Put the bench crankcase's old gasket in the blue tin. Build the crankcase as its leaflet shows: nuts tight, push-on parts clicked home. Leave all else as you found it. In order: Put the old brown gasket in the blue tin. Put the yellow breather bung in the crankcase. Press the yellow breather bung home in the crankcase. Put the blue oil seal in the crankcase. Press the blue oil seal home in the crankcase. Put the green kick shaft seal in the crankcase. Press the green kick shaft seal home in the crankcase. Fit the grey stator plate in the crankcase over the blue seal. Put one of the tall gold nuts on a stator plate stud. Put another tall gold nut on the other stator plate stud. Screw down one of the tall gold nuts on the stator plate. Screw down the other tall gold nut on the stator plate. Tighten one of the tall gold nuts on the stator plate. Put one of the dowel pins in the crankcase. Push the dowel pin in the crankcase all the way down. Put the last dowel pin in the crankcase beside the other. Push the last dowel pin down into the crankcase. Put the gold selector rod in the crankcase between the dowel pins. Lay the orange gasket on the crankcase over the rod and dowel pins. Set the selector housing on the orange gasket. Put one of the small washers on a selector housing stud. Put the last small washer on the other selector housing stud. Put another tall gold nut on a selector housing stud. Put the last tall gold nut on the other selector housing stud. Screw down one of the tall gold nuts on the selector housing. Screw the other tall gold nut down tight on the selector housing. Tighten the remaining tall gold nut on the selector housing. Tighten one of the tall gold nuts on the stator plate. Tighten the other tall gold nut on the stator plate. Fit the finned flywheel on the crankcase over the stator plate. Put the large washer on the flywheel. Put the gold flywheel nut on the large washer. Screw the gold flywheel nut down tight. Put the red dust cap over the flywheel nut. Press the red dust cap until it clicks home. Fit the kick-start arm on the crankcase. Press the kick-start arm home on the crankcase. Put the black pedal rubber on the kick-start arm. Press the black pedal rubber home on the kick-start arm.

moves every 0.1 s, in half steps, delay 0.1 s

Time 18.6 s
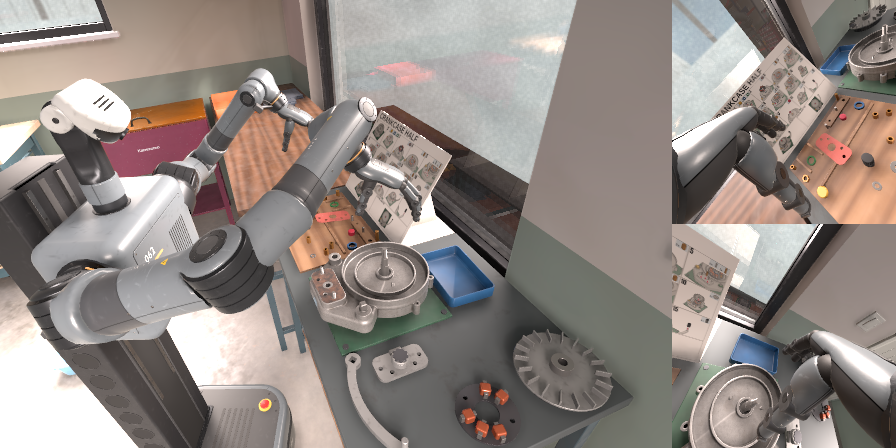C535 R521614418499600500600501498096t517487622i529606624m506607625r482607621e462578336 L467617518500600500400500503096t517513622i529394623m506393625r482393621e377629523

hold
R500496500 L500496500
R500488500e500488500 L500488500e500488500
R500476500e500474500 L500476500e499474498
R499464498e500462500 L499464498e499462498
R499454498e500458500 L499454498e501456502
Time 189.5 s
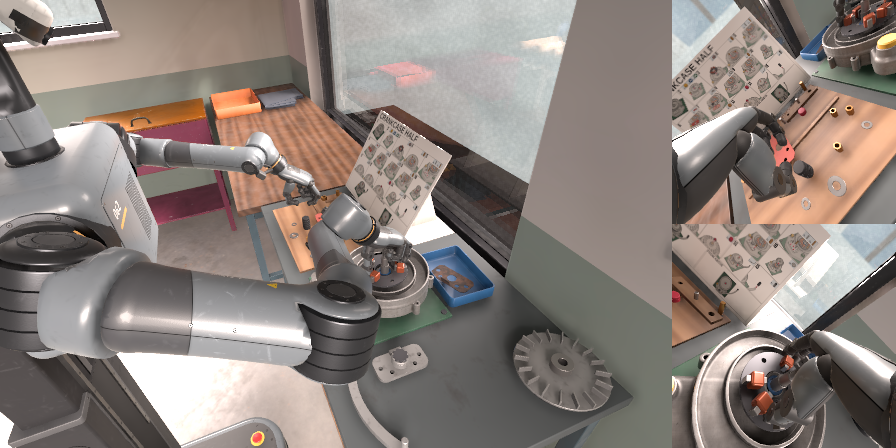C535 R519651416500600499585501552082t516503623i529602624m506600625r486543557e496582314 L465652488499600500401499490012t517474608i526434609m506456575r487460567e352592477

R494500499500504500500
R495500496t501516500i499492502m500493500
R497500495
R500500493498498501500t501515500
R503500493498496501500i499492502
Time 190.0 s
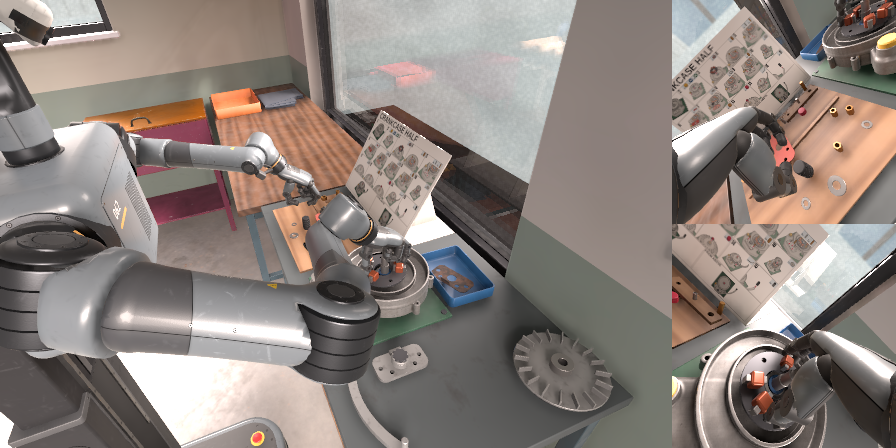C535 R518651415500600499586500551082t517503623i529603624m506601624r486543557e496582313 L465652488499600500401499490012t517474608i526434609m506456575r487460567e352592477

R505500497
R507498500t500514500
R507498503498502501500m500493501
R500498504
R495498503t500515500
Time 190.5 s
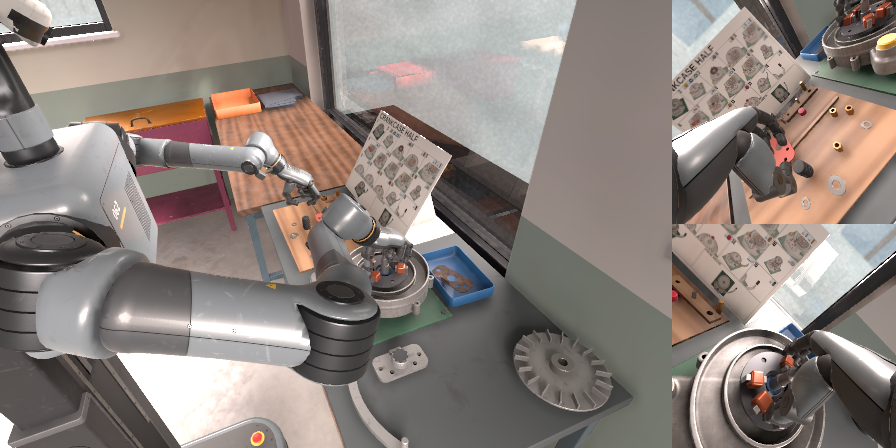C535 R519652415500600499586501551082t517503623i529602624m506601625r486543557e496583314 L465652488499600500401499490012t517474608i526434609m506456575r487460567e352592477

Rt500516500i499491502
R496496500t501518500m500491500
Ri499490502
Rt501519499
hold
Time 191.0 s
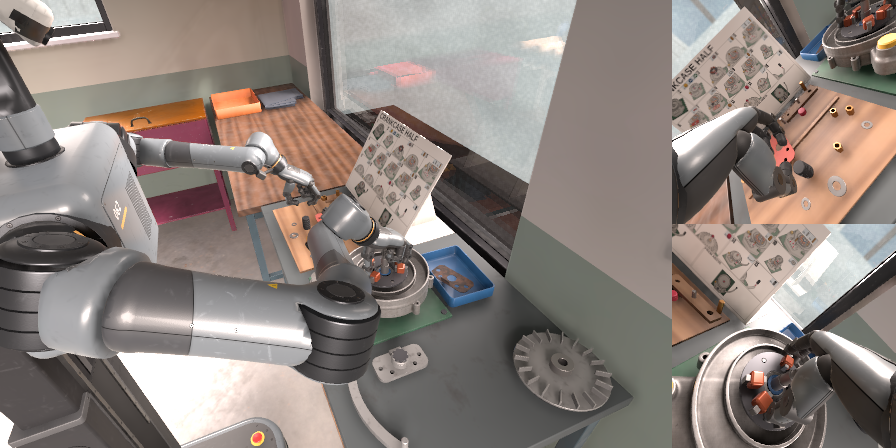C535 R519652416500600499586501551081t517504623i529603624m506601625r486543557e496583314 L465652488499600500401499490012t517474608i526434609m506456575r487460567e352592477

Rt501517499
R497496499t501515500i499491502m500492500
R497500499t500512500i499493502m500494500
R497504499t500509501i500494502m500495501
R496506498t500507501i500495502m500496501r500499501
R498510497t500506500i500496501m500497500r500499502
R499494498t500510500i499493502m500494501r500499503
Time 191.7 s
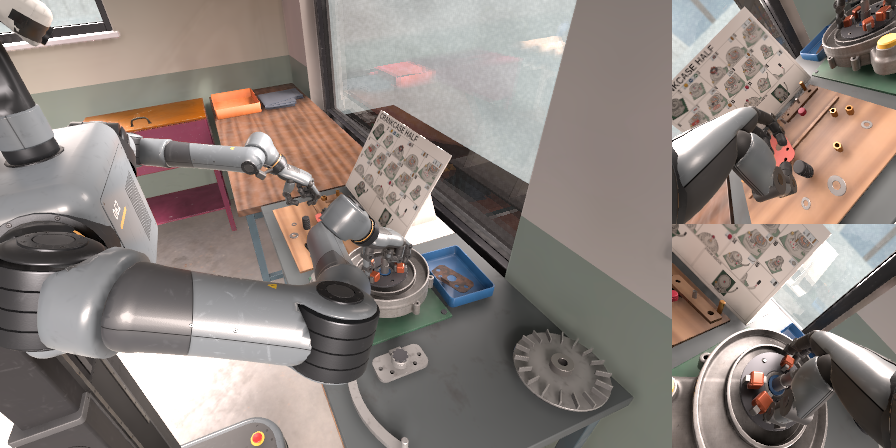C535 R518652416501600499586500551083t517503624i529604624m506602624r486543557e495583314 L464652488499600500401499490012t517474608i526434609m506456575r487460567e352592477

Rt500516500i499490503m500491501
Rt501517500i499488503m500489501r500500499
hold
R497488499t501518499r500501498
hold
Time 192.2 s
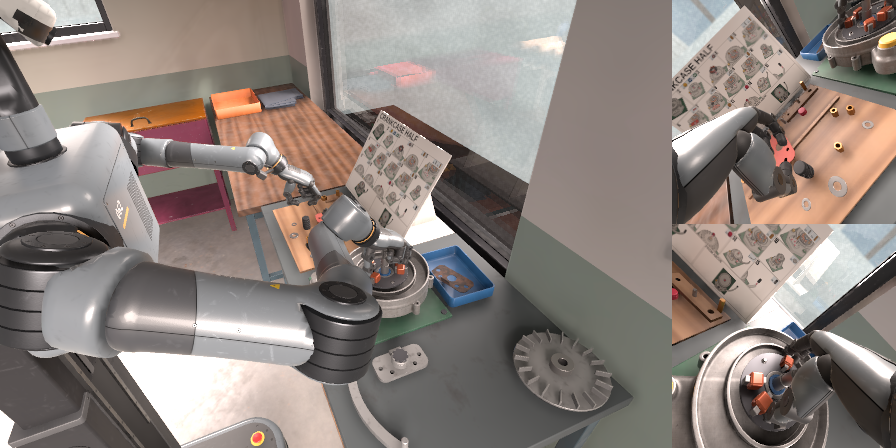C535 R519653416499600498586501551082t517504624i529603624m506601625r487542558e496583314 L465652488499600500401499490012t517474608i526434609m506456575r487460567e352592477

R497490499t502528497i499484503m500485500
R497494499t502531497i499483503m500484500
R497498499t501526498i499486503m500486500
R497500499t501519499i499489502m500490500r500500499
R499500498t501514500i499492502m500492500
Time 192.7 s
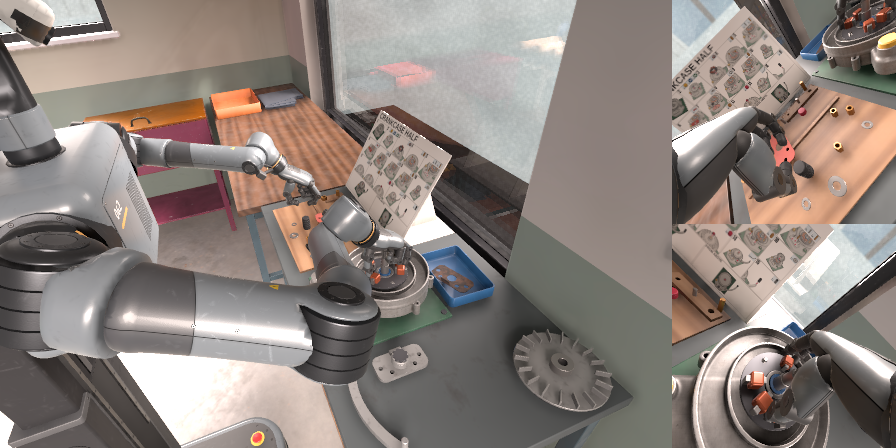C535 R519653416499600498586501551081t516504624i529603624m506601625r486543557e495584314 L465652488499600500401499490012t517474608i526434609m506456575r487460567e352592477

R500500500t501511500i499493502m500494500
R500500500t501508500i500495501m500495500
Rt500507500i500496501m500496500r500500501
Rt501508500i500495501r500499502
Rt501515500i499492502m500493500r500499503
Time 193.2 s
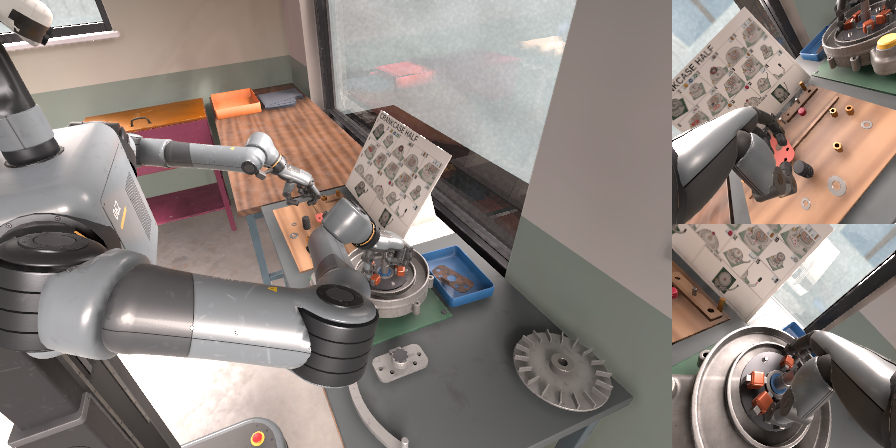C535 R519654416500600499586500552082t516503623i529603624m506601625r486543557e495584314 L465652488499600500401499490012t517474608i526434609m506456575r487460567e352592477

Rt501522499i499489503m500489500r500499501
R500494500500500500500t501523499i499488503m500488500r500500499
hold
hold
R498494501r500501499
R498500501t501521499i499489502m500490500
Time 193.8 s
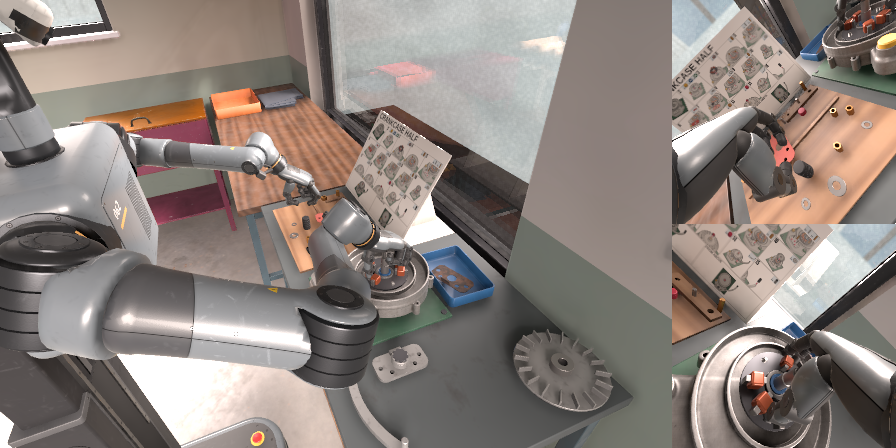C535 R519654416500600500586500552081t516503623i529602624m506601625r486543557e495584314 L465652488499600500401499490012t517474608i526434609m506456575r487460567e352592477

Rt501509502i500494502m500495501r500499503
Rt501492500i500501500m500503500r500499505
Rt501487499i500504499m500506500r500497508
Rt501483497m500507500r500498507
Rt501484496i500503499r500499505
Rt501489496m500501499
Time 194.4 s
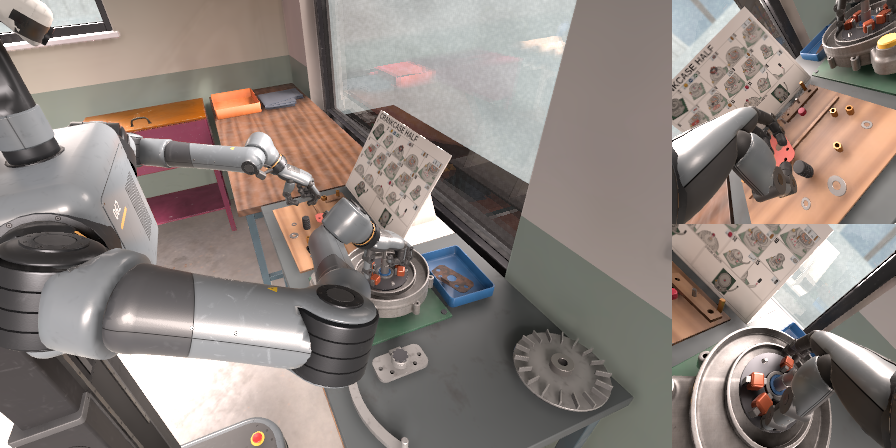C535 R519654416500600499586500552096t516489622i529606624m506607625r487540565e495584314 L465652488499600500401499490012t517474608i526434609m506456575r487460567e352592477

Rt500498500
Rt500502501m500499500
Rt500504502i500499500
hold
hold
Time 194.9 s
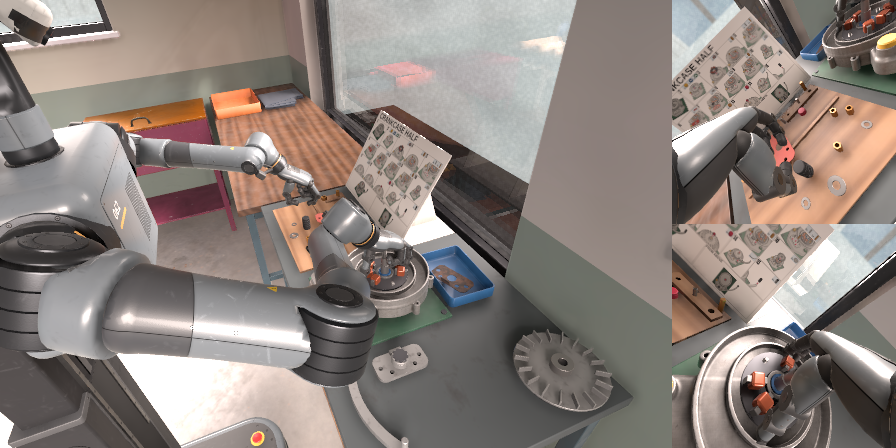C535 R519654416500600499586500552096t517486622i529606623m506607625r487540566e495584314 L465652488499600500401499490012t517474608i526434609m506456575r487460567e352592477

hold
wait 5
R499496498
R499490498
R500480500498500501500
R500472500
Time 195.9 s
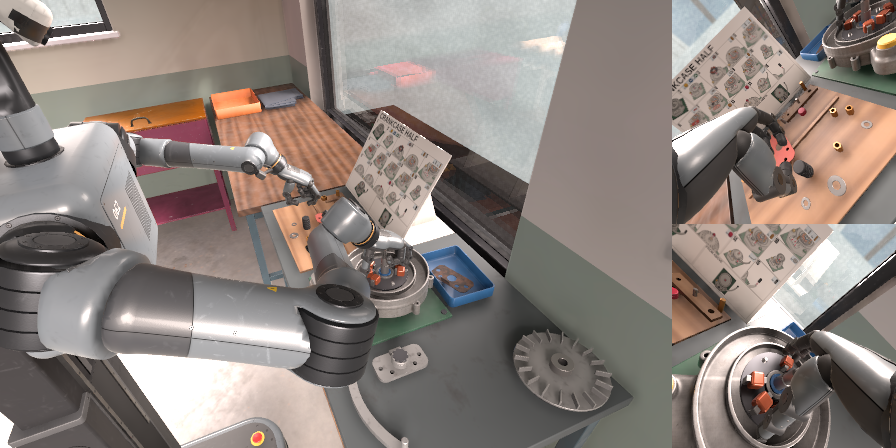C535 R519653416500600499586501552096t517487622i529606623m506607625r487540566e495583314 L465652488499600500401499490012t517474608i526434609m506456575r487460567e352592477

R500470500
R498474501
R500480500
hold
hold
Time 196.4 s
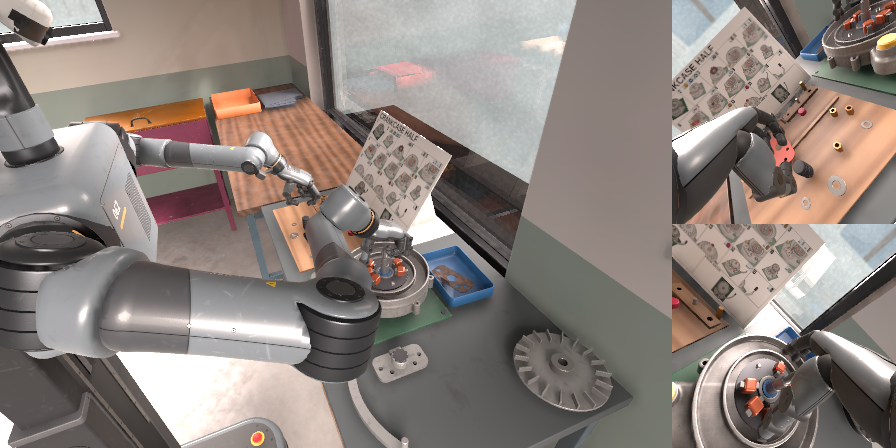C535 R519646416500600498586501552096t517487622i529606623m506607625r487540566e496581313 L464652488499600500401499490012t517474608i526434609m506456575r487460567e352592477

R500500500
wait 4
R502502499
hold
hold
hold
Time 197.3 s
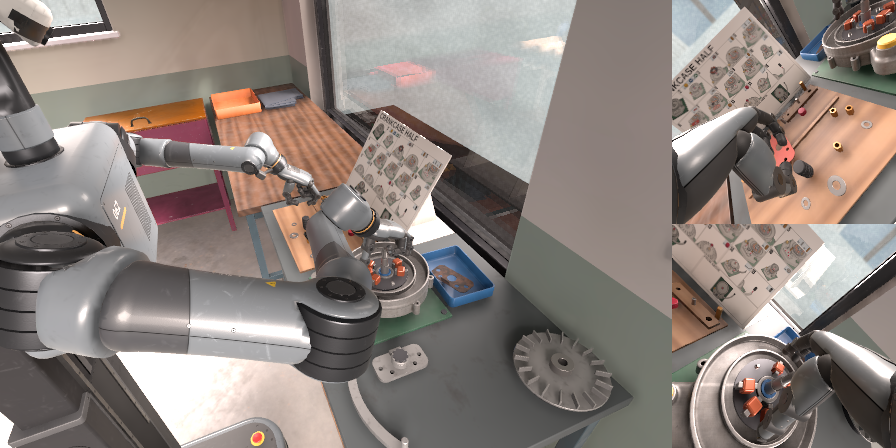C535 R519646416500600498586501552096t517487622i529606623m506607625r487540566e496581313 L465652488499600500401499490012t517474608i526434609m506456575r487460567e352592477

R500486500t500504502i499491502m500496500 L502506492
R500470500t500510502i499485502m500490500 L503516482
R499454498t500511502i499484501m500489500e506474494 L504526472
R499444494t500513501i499489500m500489500e507464493 L504534465
R504452472500498500500i499490500m500488500 L504542457
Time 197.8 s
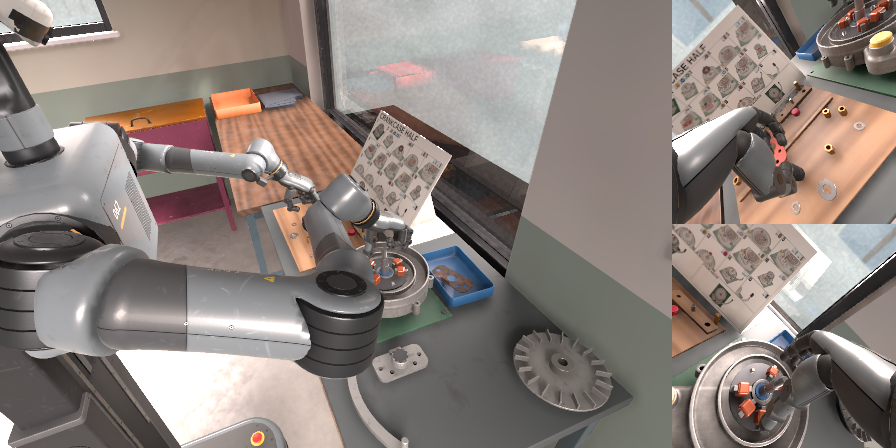C535 R519637415500600498586501552078t517498625i527589625m506596625r487540566e497576312 L465658483499600500401499490012t517474608i526434609m506456575r487460567e353596475

R510470444500494500500i499489500m500488500 L506546452500498500500
R514492419500492500500t499504499i499489500m500488500 L506540456
R516504403500490500500t499509500i499489500m500488500 L507530465
R515512399500488500500t500510500i500495500m500488500 L504522476
R516512401498490501500t500509500i499494500m500489500e469476411 L501518486
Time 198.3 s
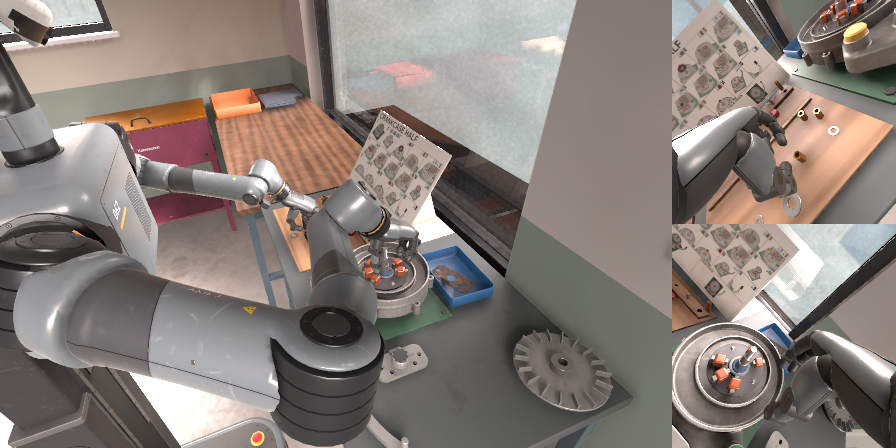C535 R523635393500600499581500559049t517510624i526574625m506577625r487540566e493572289 L467667472499600500401499489012t517474608i526434609m506456575r487460567e355605470

R516514401498490501500t500509500m500494500e463466413 L500514496
R516514401500488500500t500510500m500496500 L498510501
R517514398498488501500t500502499i500497499m500497499 L498506501
R517510398498490501500t501514497i499491498m500492497r500500498
R515512402499490503500t500504500i500499500m500500499r500500501
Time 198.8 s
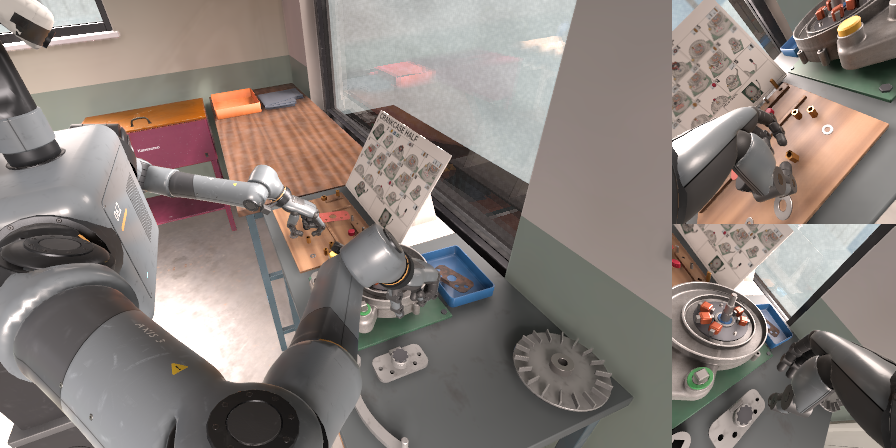C535 R528638365500600498575501567031t517520623i525568624m506568624r487540566e481563267 L467670472499600500401499489012t517474608i526434609m506456575r487460567e355607469

R514512412501490502500t501510498i500497499m500497499r500500499
R512510427500492500500t500498501i500505501m500504502r500500501
R510510444
R507516465498498501500
R503520482
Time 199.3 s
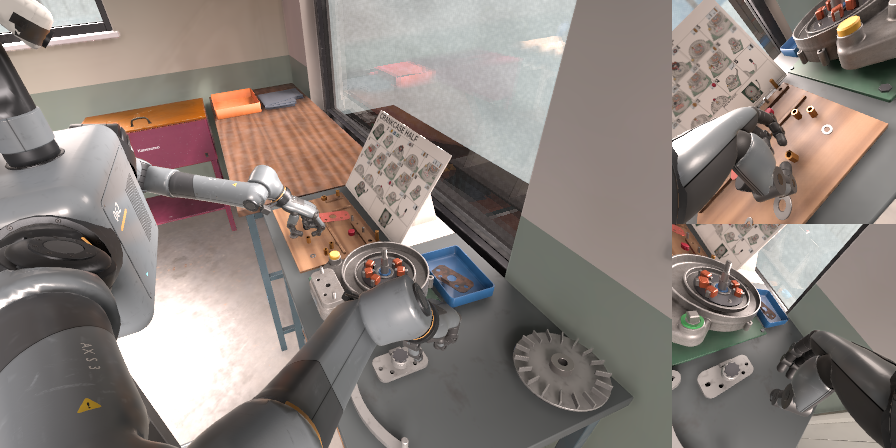C535 R531642347500600498570501571028t517524623i526570625m506569625r487540566e472558259 L467670472499600500401499489012t517474608i526434609m506456575r487460567e355607469

R502518492500498500500
R501512497
hold
hold
hold
L502508499502500499500
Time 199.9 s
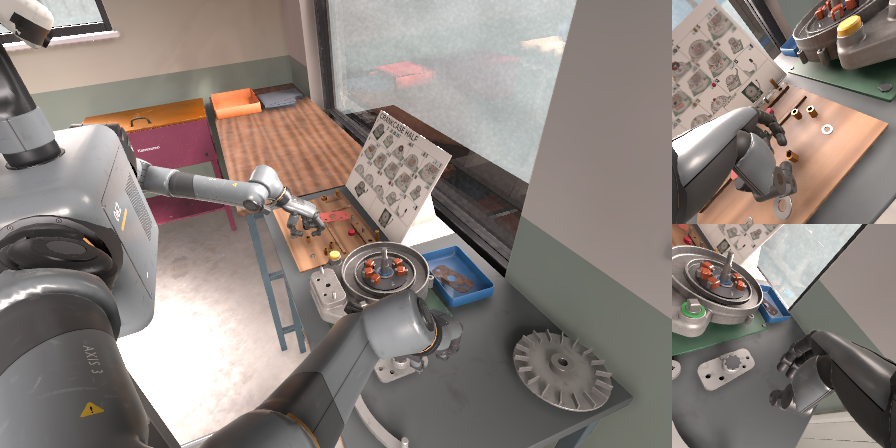C535 R531644346500600498570501572029t517524624i526570625m506570625r487540566e472559258 L467670472499600500401499489012t517474608i526434609m506456575r487460567e355607469

L502516499
L502516499
L500514500499500498500
R500500500 L499512498
L499508498
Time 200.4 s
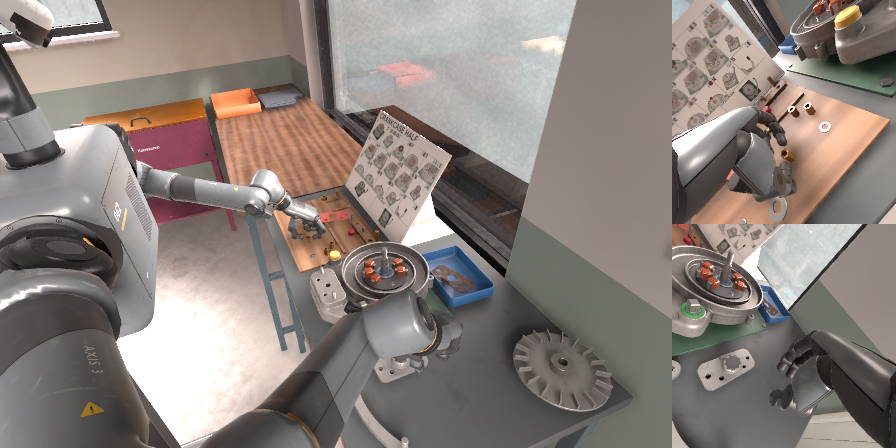C535 R531644347500600498570501572029t517524624i526570625m506570625r487540566e472559258 L467673472500600500401500489012t517474608i526434609m506456575r487460567e355609468

L500504500
hold
hold
hold
Lt500495500i500505500
hold
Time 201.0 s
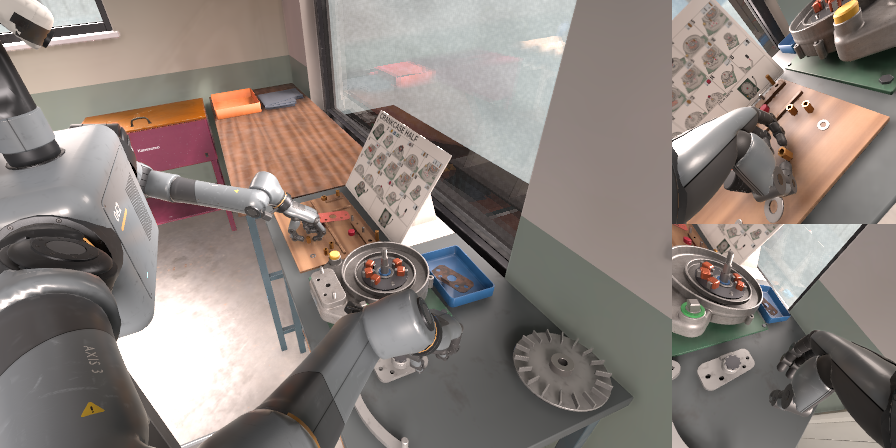C535 R531644346500600498570501572029t517524624i526570625m506570625r487540566e472559258 L467674471500600500401500489011t518473608i526434609m506456575r487460567e355609468

hold
Li500505500
Li500505500
Lt500499500i500505500
Lt500497500i500505500
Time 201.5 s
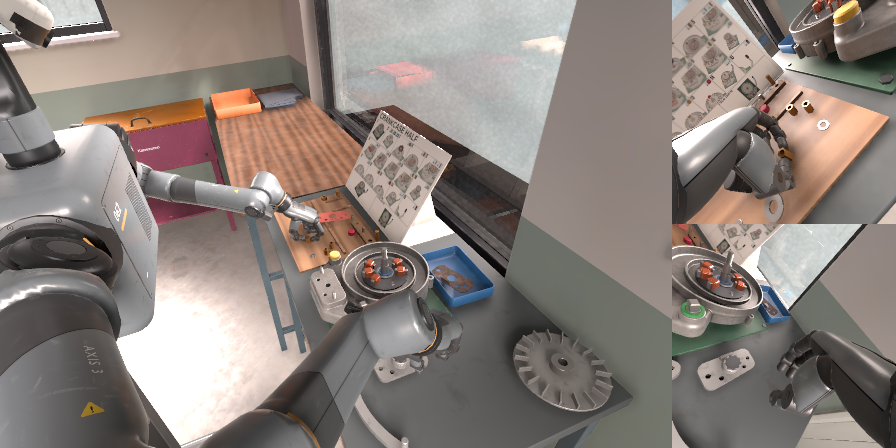C535 R531644346500600498570501572029t517524624i526570625m506570625r487540566e472559258 L467674471500600500401500489003t517469608i525442609m506456575r487460567e355609468

Lt500500499i500501499
Lt500498498i500502498m500500497r500500497
Li500501498
Lt501496499i500504499m500500497r500500497
Lm500500497r500500497
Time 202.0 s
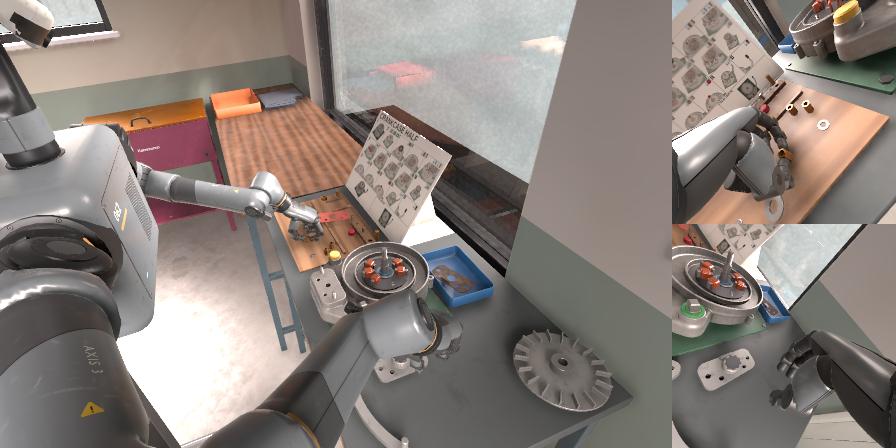C535 R531644347500600498570501572029t517524624i526570625m506570625r487540566e472559258 L467674471500600500401500489002t517468607i525443608m506456572r487460564e355609468

R500500500 Lm500500497r500500497
Lm500500497
Lm500500497r500499498
L502492499
L501480497
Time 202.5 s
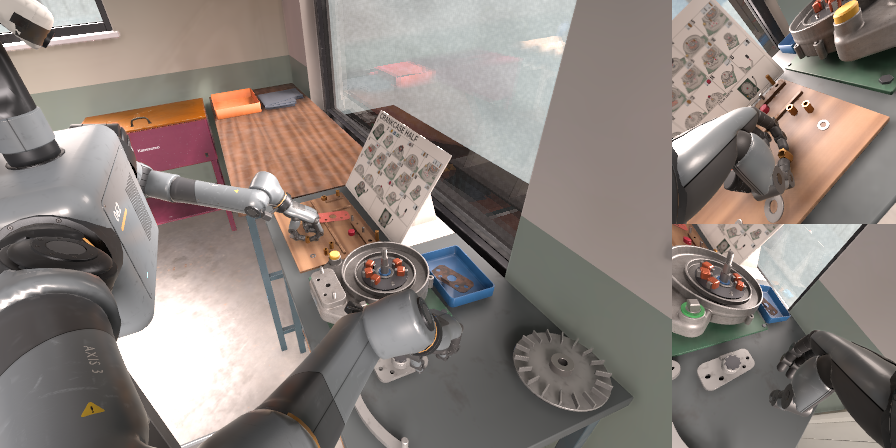C535 R531644347500600498570501572029t517524624i526570625m506570625r487540566e472559258 L467674471500600500401500489002t517468608i525444609m506456568r487459560e355609468

L510468489
L526462477
L547460462
L562464448
L571464440
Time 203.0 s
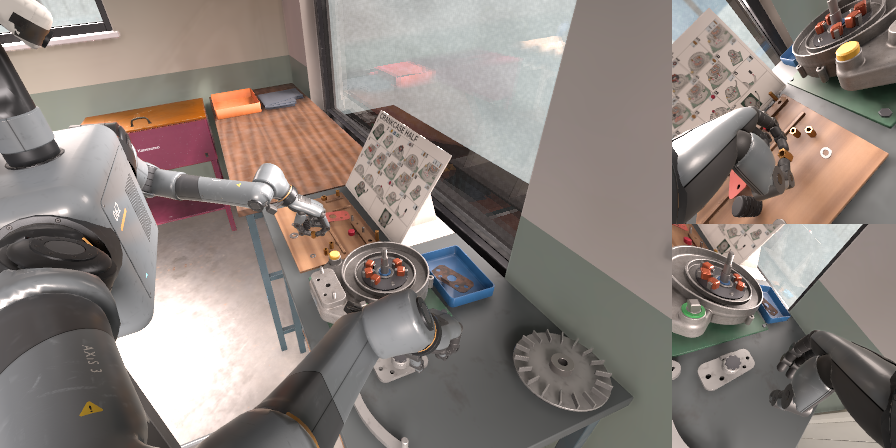C535 R531644347500600498570501572029t517524624i526570625m506570625r487540566e472559258 L477664463500600500401500489002t517468608i525444609m506456567r487459560e363612469

L575464435
L576464432
L576464432
L576466432
L577468434
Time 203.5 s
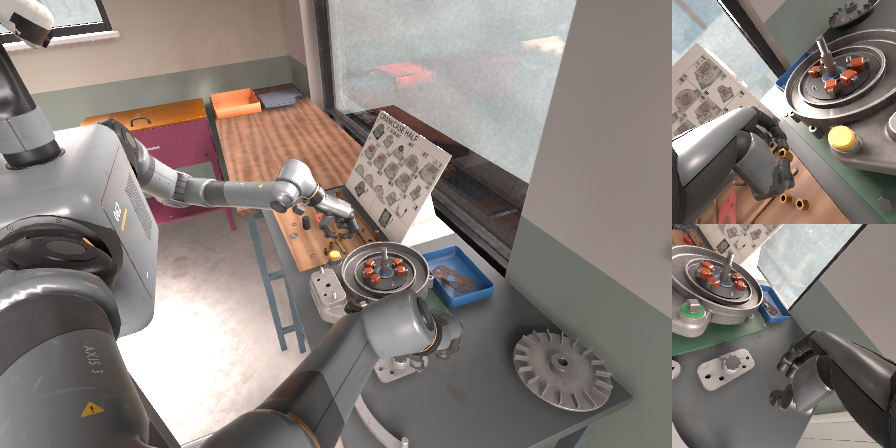C535 R531644347500600498570501572029t517524624i526570625m506570625r487540566e472559258 L498654445499600500401500490002t517468608i525444609m506456567r487459560e387619466

L577474434
L575484435
L568492439
L556496449500500500500
L539504464
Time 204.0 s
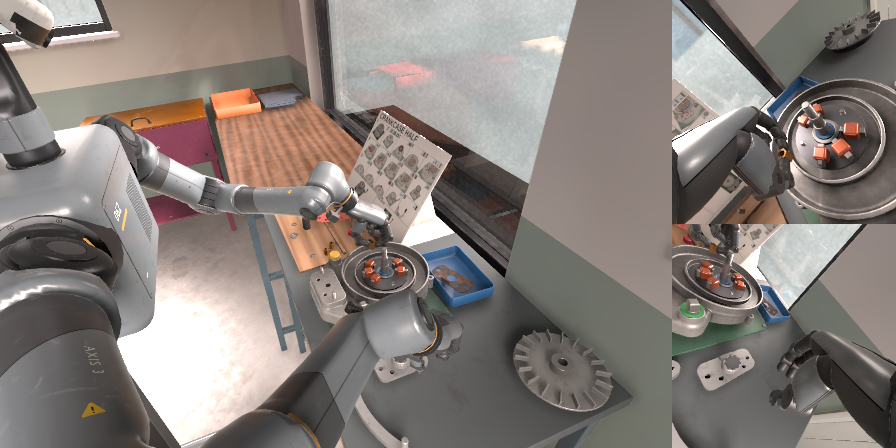C535 R531644346500600498570501572029t517524624i526570625m506570625r487540566e472559258 L517650429499600501401499490002t517468608i525444609m506456567r487459560e410620457

L522512479
L509516492
L502514499
L500510500
hold
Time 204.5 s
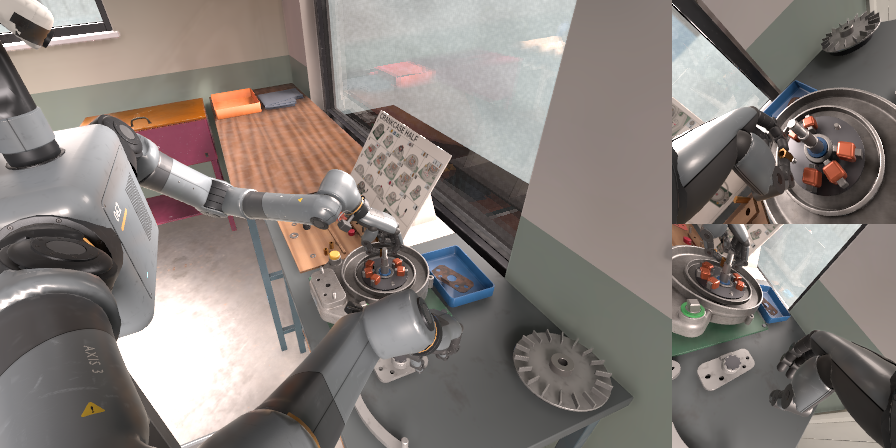C535 R531644347500600498570501572029t517524624i526570625m506570625r487540566e472559258 L521654426499600501401499490002t517468608i525444609m506456567r487459560e413621454

hold
hold
L498502501
L498506501497500499500
L499510503
L499510503500502500500
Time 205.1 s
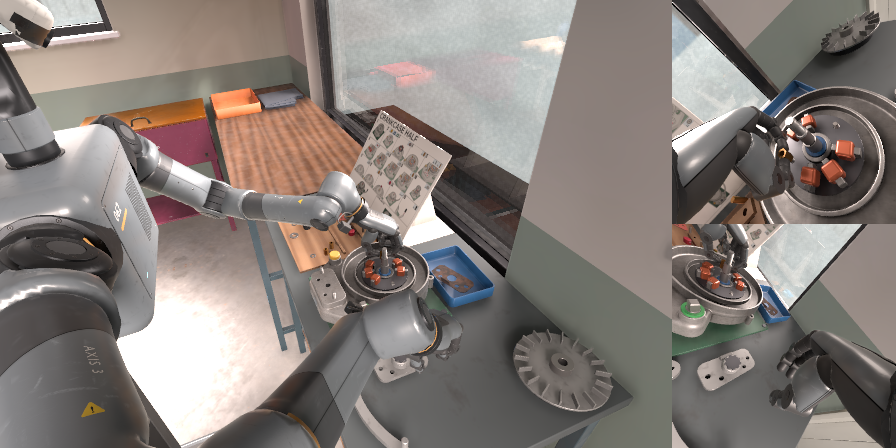C535 R531644347500600498570501572029t517524624i526570625m506570625r487540566e472559258 L520655426500600499401500490002t517468608i525444609m506456567r487459560e412621454

L500506500
L500504500
L500506500
hold
hold
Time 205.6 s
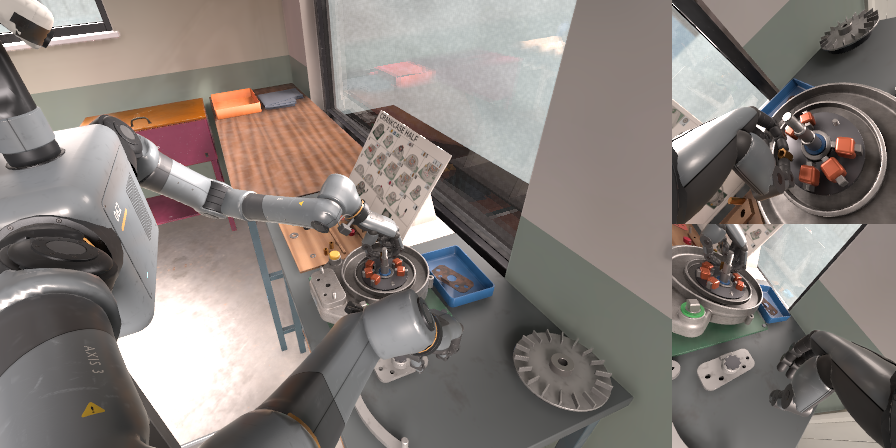C535 R531644346500600498570501572029t517524624i526570625m506570625r487540566e472559258 L521656426500600500400500491001t517468608i525444609m506456567r487459560e412621454

L500500500
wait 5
Lt501498499i500503498
L499500498t500499500i500501500
Lt500501500i500499500
Lt500502500i500498500
Lt500503500i500498500
Lt500503500i500497500
hold
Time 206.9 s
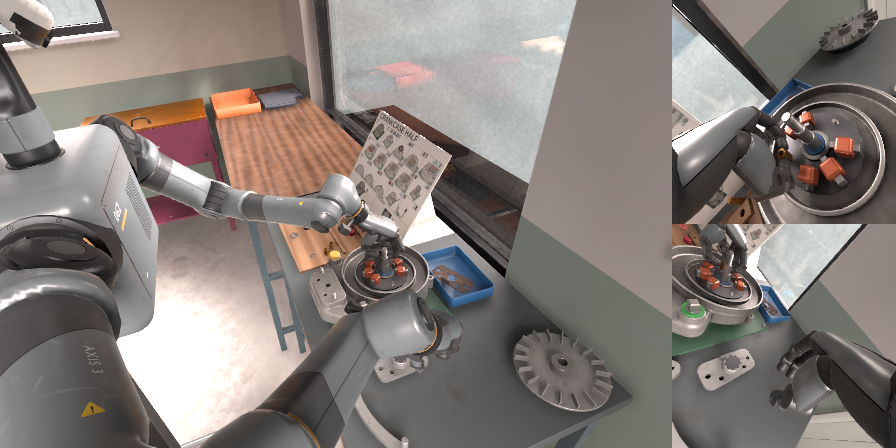C535 R531644346500600498570501572029t517524624i526570625m506570625r487540566e472559258 L521656426500600500400499491005t517471608i525441609m506456567r487459560e412621454

Lt500499500i500497500
Lt500499500
Li500498500
hold
hold
L500498500
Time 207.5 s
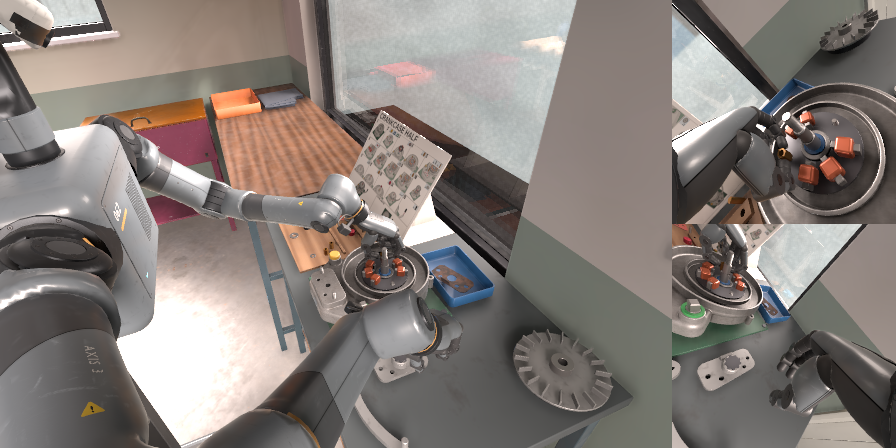C535 R531644347500600498570501572029t517524624i526570625m506570625r487540566e472559258 L520656426500600500400500491007t517471608i525439609m506456567r487459560e412621454

L500488500
L500478500
L500474500i500499500m500500503r500501503
L498480501t500499500m500500505r500501505
L498490501m500500506r500501505
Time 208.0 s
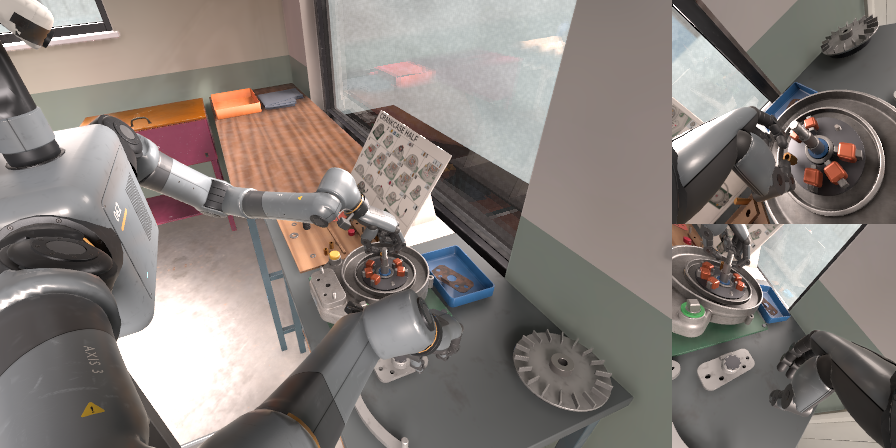C535 R531644346500600498570501572029t517524624i526570625m506570625r487540566e472559258 L520651426500600500400500491007t517471608i525438609m506456570r487460562e413620455

L500496500m500500505r500500504
hold
hold
L495494503500502500500t500504500i500496500
L489488509500506500500
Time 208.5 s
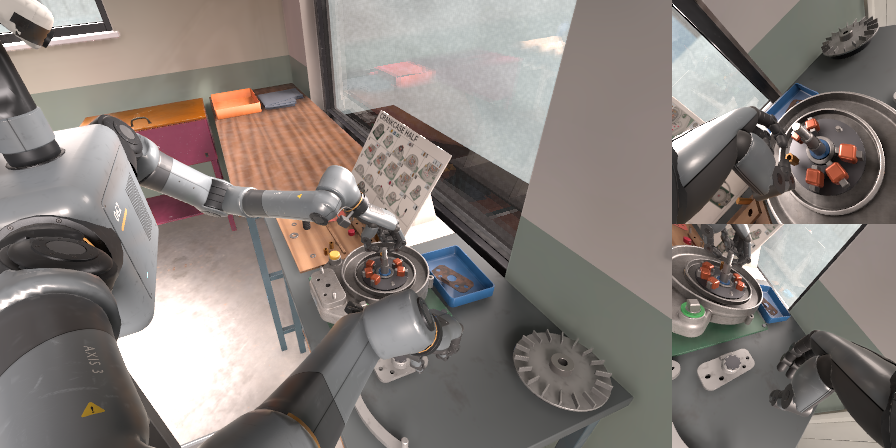C535 R531644346500600498570501572029t517524624i526570625m506570625r487540566e472559258 L520650426500600500400500491007t517470608i525437609m506456575r487460566e413620455

L478492518500512500500
L466500525500518500500
L457504533500524500500
L451506539500530500500
L448506541500532500500
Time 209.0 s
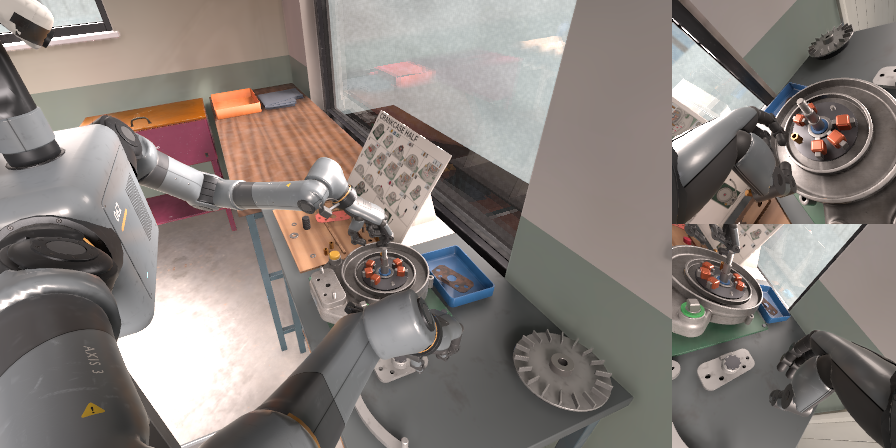C535 R531644347500600499570501572029t517524624i526570625m506570625r487540566e472559258 L510650434500600500401500511012t517474608i526434609m506456575r487460566e402618464

L445506543500532500500
L443510544500534500500
L443514544498534501500
L443526544498534501500
L445536543500534500500
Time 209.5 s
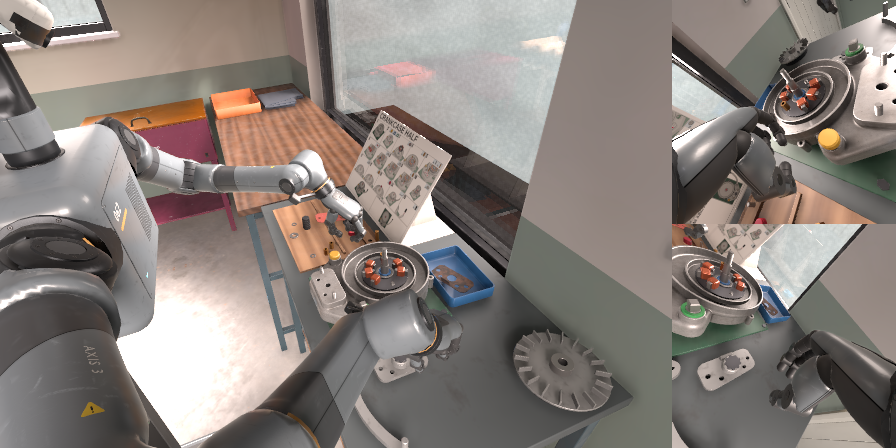C535 R531644347500600499570501572029t517524624i526570625m506570625r487540566e472559258 L495655446500600500409500542012t517474608i526434609m506456575r487460566e386611474

L448542541500530500500
L455544537500528500500
L462542530501522502500
L471534522501516502500
L482528513500510500500
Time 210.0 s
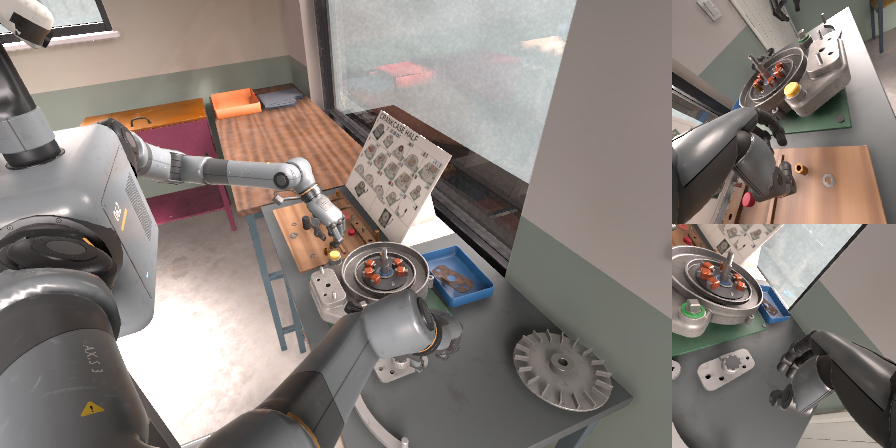C535 R531644347500600498570501572029t517524624i526570625m506570625r487540566e472559258 L483666455500600500421500561012t517474608i526434609m506456575r487460566e377606477

L493522504500506500500
L498516501
L500510500
hold
L500502500
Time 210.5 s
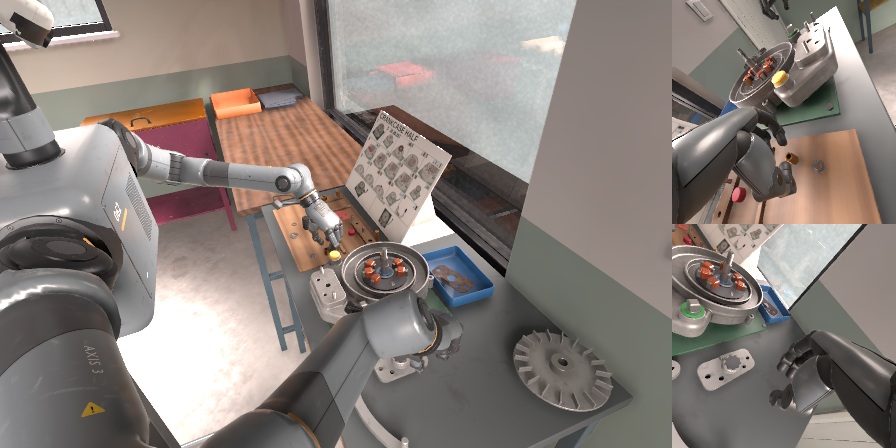C535 R531644346500600498570501572029t517524624i526570625m506570625r487540566e472559258 L482670456500600500423500564012t517474608i526434609m506456575r487460566e377607476

hold
hold
L501506502
L501514502501498502500
L501516502
L500514500
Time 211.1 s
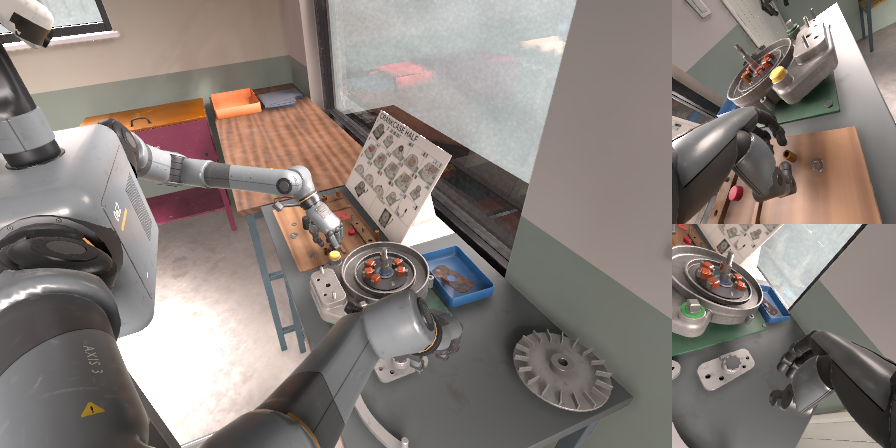C535 R531644347500600498570501572029t517524624i526570625m506570625r487540566e472559258 L482672456499600500422499563012t517474608i526434609m506456575r487460566e378608476

L500512500
L498508501
hold
L500500500
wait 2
Lt500495500i499505500
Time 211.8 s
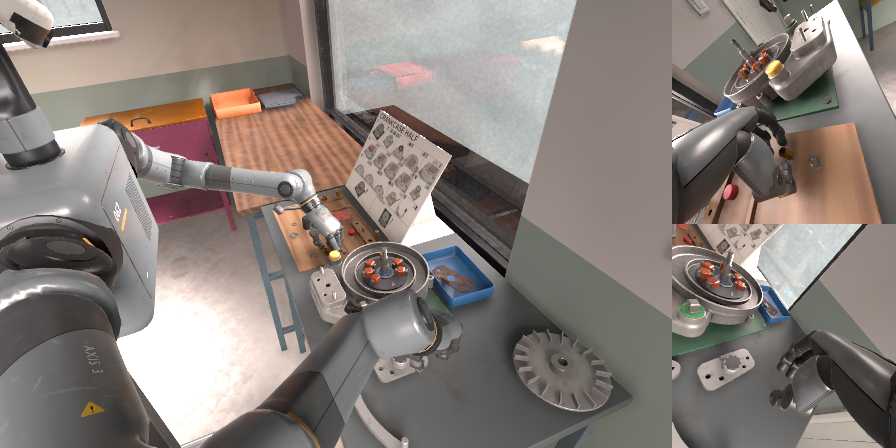C535 R531644347500600498570501572029t517524624i526570625m506570625r487540566e472559258 L482674456499600501422499563012t517474608i526434609m506456575r487460566e378608475

hold
Li499505500
Li499505500
Li499505500
Lt500499500i499505500
